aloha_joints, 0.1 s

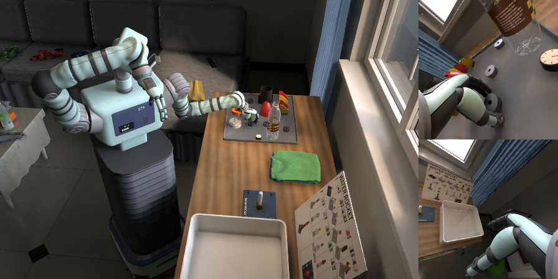R joints 153 51 -88 93 -105 109 -140, 405 -10 567, 0 0 -100, 100 0 0, 81, tips 13 -10 103, 18 89 104, 3 90 105. L joints -22 15 65 107 45 -85 49, 72 676 20, 0 0 -100, -16 -99 0, 48, tips 13 -9 104, 18 -70 106, 3 -69 105. Torso joints 220. Base. Camera 1327 -385 1242, -66 41 -63, 54 84 -2
[-0.391, 0.254, 1.127, 1.872, 0.787, -1.476, 0.849, 0.60, 0.013, -0.009, 0.104, 0.018, -0.070, 0.106, 0.003, -0.069, 0.105, 2.677, 0.882, -1.536, 1.630, -1.831, 1.894, -2.446, 1.00, 0.013, -0.010, 0.103, 0.018, 0.089, 0.104, 0.003, 0.090, 0.105, 0.220, 0.000, 0.000, 0.000]

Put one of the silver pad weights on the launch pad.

[-0.391, 0.254, 1.127, 1.872, 0.787, -1.476, 0.849, 0.44, 0.013, -0.018, 0.104, 0.018, -0.062, 0.106, 0.003, -0.061, 0.105, 2.677, 0.882, -1.536, 1.630, -1.831, 1.894, -2.446, 1.00, 0.013, -0.010, 0.103, 0.018, 0.089, 0.104, 0.003, 0.090, 0.105, 0.220, 0.000, 0.000, 0.000]
